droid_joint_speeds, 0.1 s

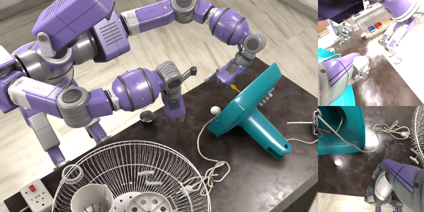R joints 137 -16 -86 61 -77 88 -77, 441 257 89, -62 37 -69, 65 -25 -71, 16, tips 17 25 106, 17 68 107, 6 44 74, -10 40 66. L joints -16 110 35 62 -42 95 74, 433 498 25, -17 9 -98, 3 100 9, 0, tips 54 -100 78, 23 -46 56, 5 -44 52, -12 -42 48. Torso joints 213. Camera 1203 -368 1143, -55 40 -73, 61 79 -3

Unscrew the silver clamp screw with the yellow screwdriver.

[0.00, -0.01, 0.00, -0.01, 0.00, 0.00, 0.00, 0.84, 0.000, 0.000, 0.000, 0.000, 0.000, 0.000, 0.000, 0.000, 0.000, 0.000, 0.000, 0.000, -0.56, -0.03, 0.18, -0.52, 1.13, 0.26, -0.19, 1.00, 0.000, 0.000, 0.000, 0.000, 0.000, 0.000, 0.000, 0.000, 0.000, 0.000, 0.000, 0.000, 0.000]
